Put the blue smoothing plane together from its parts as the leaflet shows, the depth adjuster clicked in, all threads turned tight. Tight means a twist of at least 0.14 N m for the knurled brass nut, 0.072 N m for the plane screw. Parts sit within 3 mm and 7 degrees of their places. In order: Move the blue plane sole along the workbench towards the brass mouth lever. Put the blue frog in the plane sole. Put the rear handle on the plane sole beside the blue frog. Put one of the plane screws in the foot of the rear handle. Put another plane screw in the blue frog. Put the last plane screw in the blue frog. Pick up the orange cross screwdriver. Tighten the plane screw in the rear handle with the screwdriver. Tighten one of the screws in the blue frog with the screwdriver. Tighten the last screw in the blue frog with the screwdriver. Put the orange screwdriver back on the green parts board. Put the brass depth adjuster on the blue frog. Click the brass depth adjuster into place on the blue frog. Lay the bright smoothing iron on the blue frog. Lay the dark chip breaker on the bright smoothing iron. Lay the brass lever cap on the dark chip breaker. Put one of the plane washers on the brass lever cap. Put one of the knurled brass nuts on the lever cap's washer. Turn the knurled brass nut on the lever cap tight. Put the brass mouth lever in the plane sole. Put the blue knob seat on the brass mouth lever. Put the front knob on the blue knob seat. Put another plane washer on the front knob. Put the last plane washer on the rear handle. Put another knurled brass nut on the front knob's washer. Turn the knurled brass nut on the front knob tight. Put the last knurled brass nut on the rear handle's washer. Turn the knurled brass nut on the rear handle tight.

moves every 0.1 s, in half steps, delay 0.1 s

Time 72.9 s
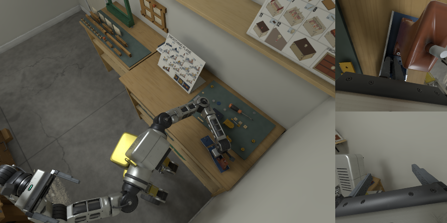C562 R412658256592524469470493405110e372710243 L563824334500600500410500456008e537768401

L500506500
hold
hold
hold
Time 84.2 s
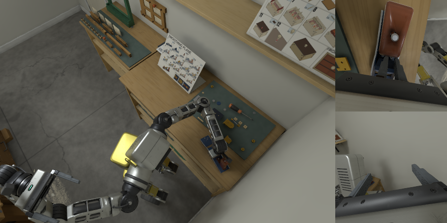C562 R412658256592524469470493405110e372710243 L558815331500600500410500456017e538765400

L521440542492494493500
L535464570491492489500
L548486592486488485500
L554498605483486483500
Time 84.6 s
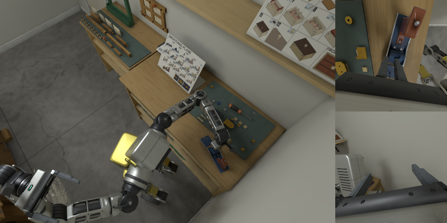C562 R412658256592524469470493405110e372710243 L565806345508599492414504450017e529759414

L558500614482486481500
L558498614480486483500
L558498614480486483500
L559498612480486483500
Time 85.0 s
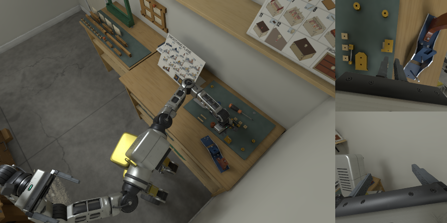C562 R412658256592524469470493405110e372710243 L578806370523595480420506440017e511748429

L556498612479486484500
L556496612478488483500
L558496614478488483500
L558498614479488484500
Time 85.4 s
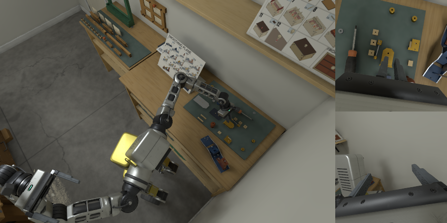C562 R412658256592524469470493405110e372710243 L590805395536587468427505432017e502742433

L556498612479488484500
L553498604479488484500
L546502587482490487500
L533518563487494491500
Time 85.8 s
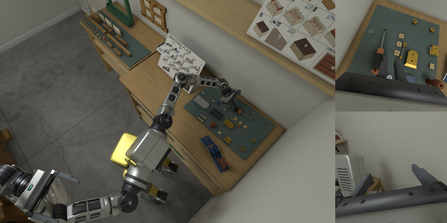C562 R412658256592524469470493405110e372710243 L601805417548577459434501425017e505744432

L520538535
L508544515497498497500
L503536505
L499522502
